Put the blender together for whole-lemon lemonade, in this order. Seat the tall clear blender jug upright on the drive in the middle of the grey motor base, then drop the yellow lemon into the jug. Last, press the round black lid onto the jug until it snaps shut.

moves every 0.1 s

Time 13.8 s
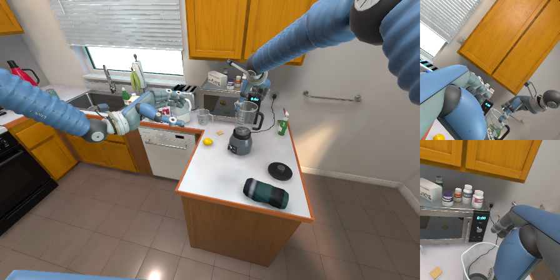C538 R551598470484595528567490574154t523480695i538672697m507673699r477673693e566496325 L467583408596525512506525403127t527502698i537350700m507348699r478347694e365495313

R528493471 L518544539501494516500t500490500i500511500m500512500r500512500
R535524461499500501500 L518544539500493517500t500489500i500511500m500512500r500512500
R535537461500501501500 L518544539500493517500t500489500i500510500m500511500r500510500
R533544462e490502501 L518544539500493517500t500491500i500504500m500505500r500505500
R530544464e481509505 L516543538501493516500t500498500i500503500m500503500r500503500
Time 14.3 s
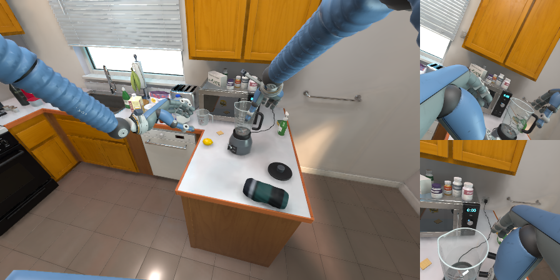C538 R564609455482594528567491574154t523480695i538672696m507673699r477674692e564485319 L473605427586547518506526404097t527487698i537364700m507363700r478362694e382500326

R525536471e482513506 L513535531501493514500t500502500i500500499
R518526477e483515507 L511525522501494511500t500496500i500504500m500503500
R513519481e486515507 L508517516501495508500t500498500i500501500m500501500r500501500
R512517481t500499500e487516508 L507515513501496507500t500495500i500504501m500502500
R513519481500501498500e494516509 L507515514501497507500t500501500i500499500m500499500
